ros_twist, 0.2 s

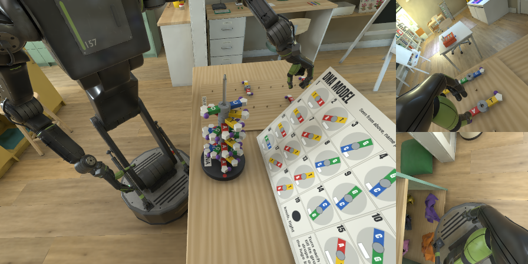R 120 -143 545, 10 87 -48, 43 -47 -77, 96, tips 15 -12 123, 21 106 124, 4 106 125, -13 107 122, -28 104 102. L 509 511 892, 7 -5 -100, -65 -76 -1, 29, tips 15 -25 124, 24 -69 125, 6 -69 125, -10 -41 66, -21 -39 60. Base. Camera 713 -194 1307, -54 45 -71, 69 71 -8

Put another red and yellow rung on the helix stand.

right_twist: {linear: {x: 0.000, y: 0.000, z: 0.000}, angular: {x: 0.00, y: 0.00, z: 0.00}}
right_gripper: {position: 0.096}
right_thumb: {thumb_x: 0.000, thumb_y: 0.000, thumb_z: 0.000}
right_index: {index_x: 0.000, index_y: 0.000, index_z: 0.000}
right_middle: {middle_x: 0.000, middle_y: 0.000, middle_z: 0.000}
right_ring: {ring_x: 0.000, ring_y: 0.000, ring_z: 0.000}
right_little: {little_x: 0.000, little_y: 0.000, little_z: 0.000}
left_twist: {linear: {x: -0.004, y: 0.004, z: -0.083}, angular: {x: 0.00, y: 0.00, z: 0.00}}
left_gripper: {position: 0.029}
left_thumb: {thumb_x: 0.000, thumb_y: 0.000, thumb_z: 0.000}
left_index: {index_x: 0.000, index_y: 0.000, index_z: 0.000}
left_middle: {middle_x: 0.000, middle_y: 0.000, middle_z: 0.000}
left_ring: {ring_x: 0.000, ring_y: 0.000, ring_z: 0.000}
left_little: {little_x: 0.000, little_y: 0.000, little_z: 0.000}
cmd_vel: {linear: {x: 0.000, y: 0.000}, angular: {z: 0.00}}
